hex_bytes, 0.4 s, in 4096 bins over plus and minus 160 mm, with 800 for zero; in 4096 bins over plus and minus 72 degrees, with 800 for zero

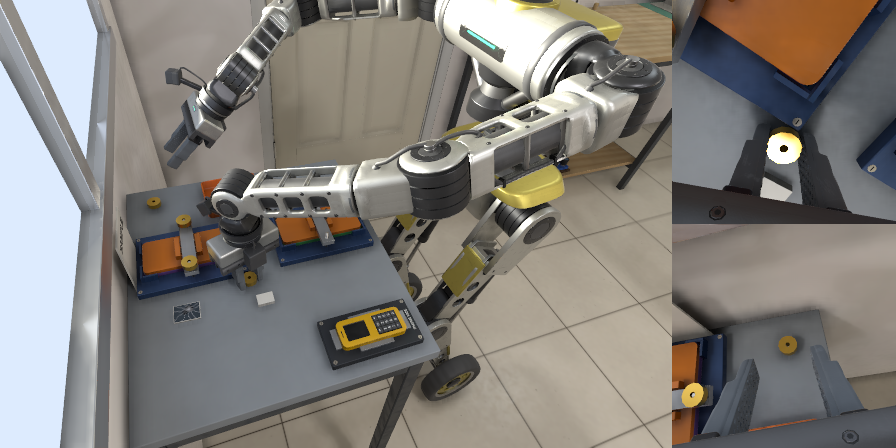R -297 526 686, -66 71 -26, -37 0 93, 45. L -125 638 468, 0 100 0, 77 0 64, 25. Base. Camera 650, 4 72 69, 100 -6 0

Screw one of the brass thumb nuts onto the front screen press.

8008008008008008009678017FF6C2800800800DC1800800800
